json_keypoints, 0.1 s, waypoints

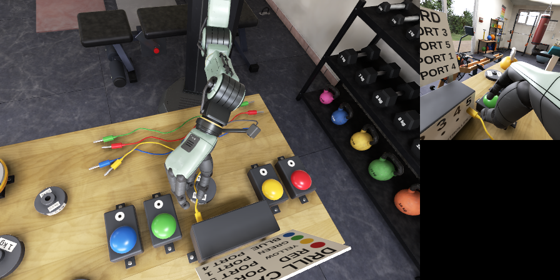R 860 38 119, 48 17 -86, 66 -72 23, 11, tips 19 35 148, 21 78 151, 9 52 83, -14 48 75. Base. Camera 1031 33 679, -52 4 -85, -11 99 12
{"arm": {"points": [802.0, 17.1, 222.1, 849.7, 48.8, 115.5, 870.1, 26.5, 122.5], "thumb": [18.5, 35.1, 148.2], "index": [20.5, 78.1, 150.6], "middle": [8.5, 52.4, 82.6], "ring": [-13.8, 48.5, 75.0]}, "base": [0.0, 0.0, 0.000]}

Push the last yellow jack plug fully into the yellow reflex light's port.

{"arm": {"points": [795.6, -18.1, 231.6, 834.0, 5.6, 119.3, 859.5, -9.7, 129.2], "thumb": [17.8, 35.5, 148.2], "index": [20.3, 78.1, 150.5], "middle": [7.5, 52.4, 87.7], "ring": [-13.8, 48.0, 78.7]}}
